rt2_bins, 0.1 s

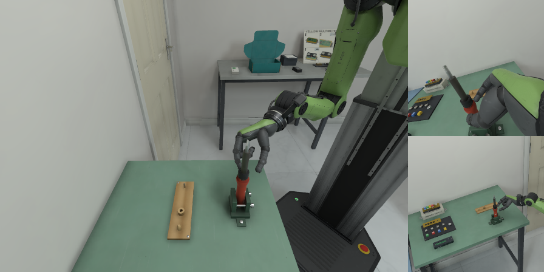R 528 -133 139, 61 56 -57, 68 -74 0, 16, tips 15 24 125, 15 67 125, 6 43 74, -10 40 66. Base. Camera 813 80 473, -47 -67 -57, -81 59 -2

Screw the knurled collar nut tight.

0 129 127 128 128 128 128 212 128 128 128 128 132 128 128 128 128 128 128 128 128 128 128
